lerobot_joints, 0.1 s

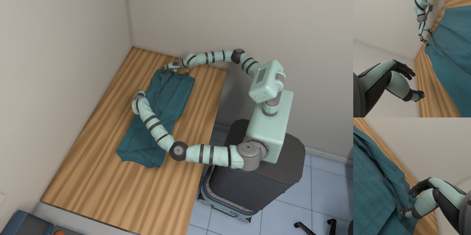R joints 70 61 -59 80 63 -39 44, 710 -269 861, 30 7 -95, 93 22 30, 41, tips 12 12 104, 18 65 105, 4 65 105. L joints 85 38 -46 56 110 -59 -38, 735 85 968, 42 -14 -90, -28 92 -27, 42, tips 13 -12 105, 18 -66 105, 3 -67 106. Torso joints 177. Base. Camera 250 791 2061, 18 -52 -83, -91 -40 5
{"right_j1.pos": 69.5, "right_j2.pos": 61.5, "right_j3.pos": -59.0, "right_j4.pos": 79.8, "right_j5.pos": 63.0, "right_j6.pos": -38.9, "right_j7.pos": 44.4, "right_grip.pos": 50, "right_thumb_x.pos": 12.2, "right_thumb_y.pos": 12.0, "right_thumb_z.pos": 104.5, "right_index_x.pos": 17.7, "right_index_y.pos": 64.9, "right_index_z.pos": 105.3, "right_middle_x.pos": 3.8, "right_middle_y.pos": 65.3, "right_middle_z.pos": 105.2, "left_j1.pos": 85.2, "left_j2.pos": 38.1, "left_j3.pos": -46.2, "left_j4.pos": 55.8, "left_j5.pos": 109.8, "left_j6.pos": -58.7, "left_j7.pos": -38.4, "left_grip.pos": 52, "left_thumb_x.pos": 13.0, "left_thumb_y.pos": -12.3, "left_thumb_z.pos": 104.5, "left_index_x.pos": 17.8, "left_index_y.pos": -66.5, "left_index_z.pos": 105.4, "left_middle_x.pos": 3.3, "left_middle_y.pos": -66.8, "left_middle_z.pos": 105.6, "t1.pos": 176.6, "forward.pos": 0.0, "left.pos": 0.0, "turn_left.pos": 0.0}

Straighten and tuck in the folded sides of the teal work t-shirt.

{"right_j1.pos": 69.4, "right_j2.pos": 61.5, "right_j3.pos": -59.0, "right_j4.pos": 79.7, "right_j5.pos": 62.9, "right_j6.pos": -38.7, "right_j7.pos": 44.3, "right_grip.pos": 54, "right_thumb_x.pos": 10.3, "right_thumb_y.pos": 9.1, "right_thumb_z.pos": 104.5, "right_index_x.pos": 17.0, "right_index_y.pos": 65.3, "right_index_z.pos": 105.3, "right_middle_x.pos": 3.7, "right_middle_y.pos": 65.0, "right_middle_z.pos": 105.2, "left_j1.pos": 85.0, "left_j2.pos": 39.7, "left_j3.pos": -51.7, "left_j4.pos": 63.9, "left_j5.pos": 99.0, "left_j6.pos": -51.1, "left_j7.pos": -20.1, "left_grip.pos": 51, "left_thumb_x.pos": 12.8, "left_thumb_y.pos": -13.1, "left_thumb_z.pos": 104.5, "left_index_x.pos": 17.8, "left_index_y.pos": -66.2, "left_index_z.pos": 105.4, "left_middle_x.pos": 3.3, "left_middle_y.pos": -66.6, "left_middle_z.pos": 105.6, "t1.pos": 176.5, "forward.pos": 0.0, "left.pos": 0.0, "turn_left.pos": 0.0}
